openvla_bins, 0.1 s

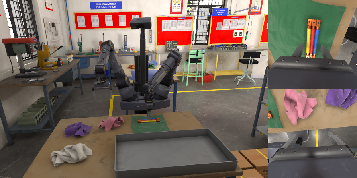R -239 65 1332, 2 95 32, -100 5 -7, 110. L 114 208 1325, 3 95 32, -7 -32 95, 60. Base. Camera 665, -3 -95 -32

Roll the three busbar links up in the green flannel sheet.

135 131 130 128 128 128 241 129 125 128 128 128 128 140 128 128 128
